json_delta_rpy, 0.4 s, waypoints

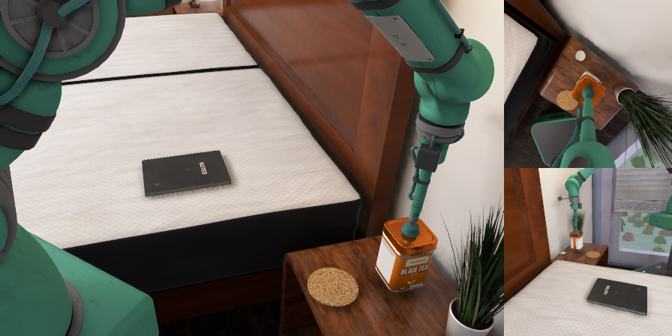R 607 -330 136, 0 0 -100, 0 -100 0, 0. Camera -56 -382 674, 72 42 -55, 51 -86 0

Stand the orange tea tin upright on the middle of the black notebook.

{"arm": {"position": {"x": 6.2, "y": 64.7, "z": 62.8}, "rotation": {"roll": 0.1, "pitch": 0.2, "yaw": 0.0}}}
